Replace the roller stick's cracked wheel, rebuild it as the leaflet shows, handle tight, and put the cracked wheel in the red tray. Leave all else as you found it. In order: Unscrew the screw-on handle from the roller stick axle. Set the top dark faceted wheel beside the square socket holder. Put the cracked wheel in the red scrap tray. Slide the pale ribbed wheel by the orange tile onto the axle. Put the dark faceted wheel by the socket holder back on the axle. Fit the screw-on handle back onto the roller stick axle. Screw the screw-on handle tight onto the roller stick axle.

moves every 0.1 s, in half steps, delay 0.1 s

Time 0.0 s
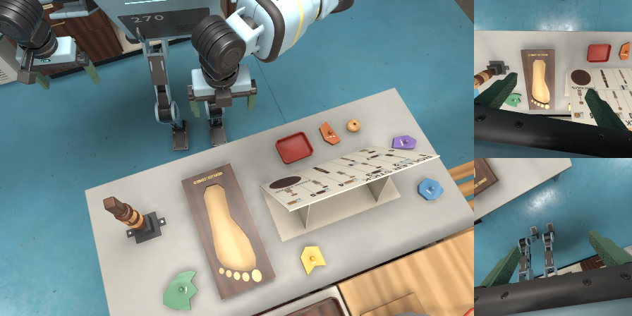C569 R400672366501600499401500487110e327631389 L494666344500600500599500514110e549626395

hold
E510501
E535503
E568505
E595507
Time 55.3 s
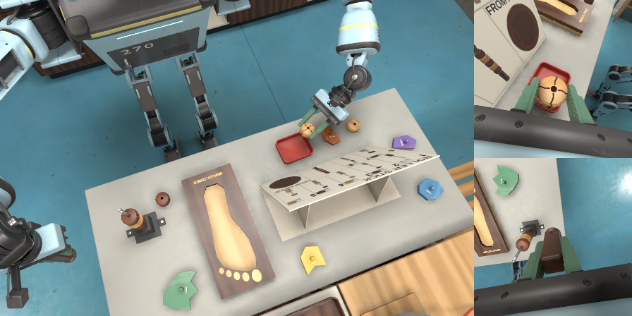C569 R408681266500600500409500460025e360642324 L555740366439565454440500580043e579668459

L465560466
L479564484
L492554494
L498542499
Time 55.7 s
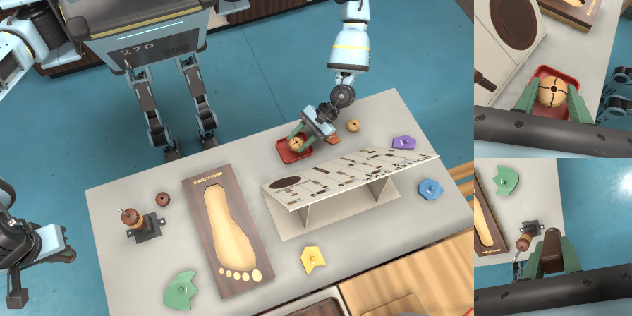C569 R408681266500600500409500460025e360642324 L548753360439565454440500580043e580671447

L502530501
L500522500500500500510
L500512500500500500509
hold
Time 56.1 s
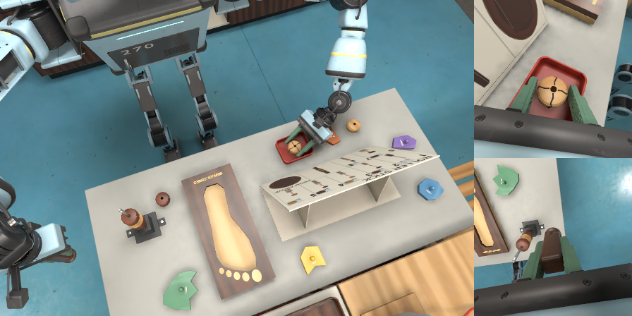C569 R408681266500600500409500460025e360642324 L548759360439565454440500580053e580674444

hold
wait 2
L503476502
L508454506500500500514
L520444513500498500500
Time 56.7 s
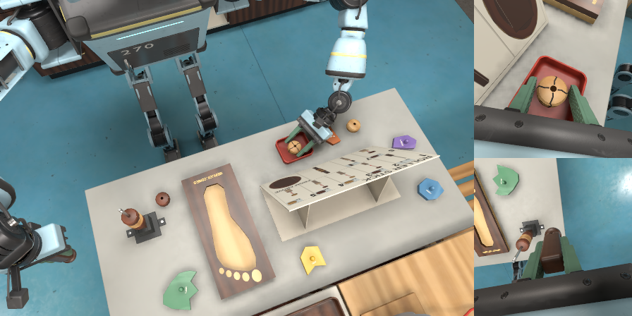C569 R408682266500600500409500460025e360642324 L548758360439565454440500580052e580674445

L536448519
L563466530500494500500
L584490541500490500500
L597504548499488502500
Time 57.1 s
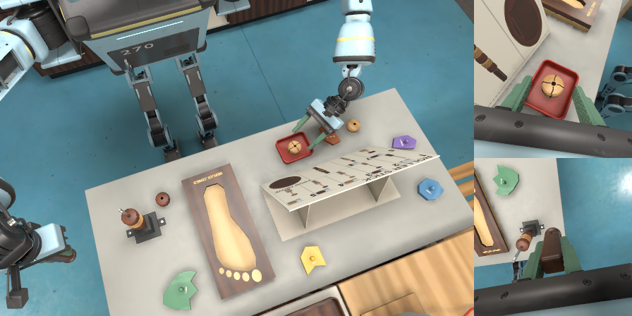C569 R408681266500600500409500460025e360642324 L556747364441565452438501578066e580670454

L600506547499488502500
L600506547500488500500
L600506547500488500500
L601506549500488500500e502498497
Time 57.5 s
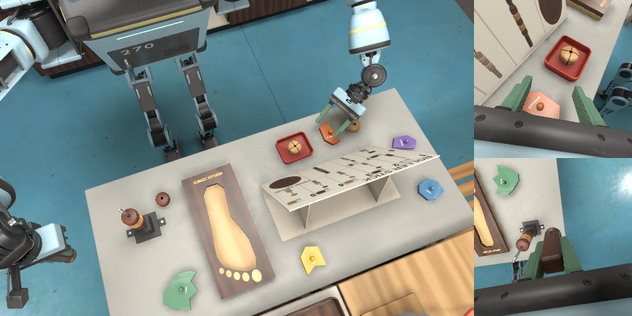C569 R408681266500600500409500460025e360642324 L577748375445564447431500572066e579669460

L600506547500490500500
L593504543501490498500
L582508541503490500500
L561504528500492500500
